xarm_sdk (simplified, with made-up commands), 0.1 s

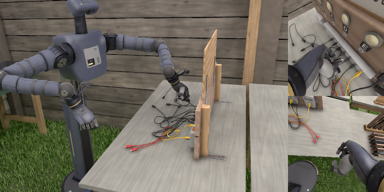R 386 -328 192, -26 33 -91, 95 -8 -30, 13, tips 18 27 106, 17 67 108, 6 43 74, -10 40 66, -21 39 60. L 639 216 163, 39 -24 -89, 2 -96 27, 2, tips 17 -34 107, 18 -56 109, 6 -45 62, -10 -43 55, -22 -42 51. Base. Camera 1298 -1139 828, -54 75 -38, 82 56 -5
right.set_servo_cartesian([386.3, -327.9, 192.3, -161.4, -17.2, 79.5])
right.set_gripper_position(119)
right.move_thumb(17.7, 26.9, 106.2)
right.move_index(17.2, 67.4, 107.7)
right.move_middle(6.0, 43.3, 74.2)
right.move_ring(-10.1, 40.3, 65.7)
right.move_little(-21.5, 39.2, 59.7)
left.set_servo_cartesian([638.9, 216.0, 162.6, 163.4, -21.7, 7.6])
left.set_gripper_position(17)
left.move_thumb(17.5, -33.7, 106.7)
left.move_index(18.4, -55.9, 109.1)
left.move_middle(6.4, -45.3, 62.3)
left.move_ring(-10.0, -43.0, 55.3)
left.move_little(-22.0, -41.9, 50.6)
base.move(0.0, 0.0, 0.0)

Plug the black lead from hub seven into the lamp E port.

right.set_servo_cartesian([386.5, -327.9, 192.2, -161.4, -17.2, 79.5])
right.set_gripper_position(117)
right.move_thumb(17.6, 27.1, 106.2)
right.move_index(17.4, 67.4, 107.9)
right.move_middle(5.7, 43.7, 74.4)
right.move_ring(-10.2, 40.6, 65.9)
right.move_little(-21.2, 39.3, 59.7)
left.set_servo_cartesian([662.5, 208.9, 164.3, 167.8, -23.7, 16.9])
left.set_gripper_position(0)
left.move_thumb(19.3, -47.9, 99.4)
left.move_index(22.0, -40.8, 99.8)
left.move_middle(6.4, -45.8, 61.8)
left.move_ring(-10.1, -43.0, 55.9)
left.move_little(-21.8, -41.5, 50.7)
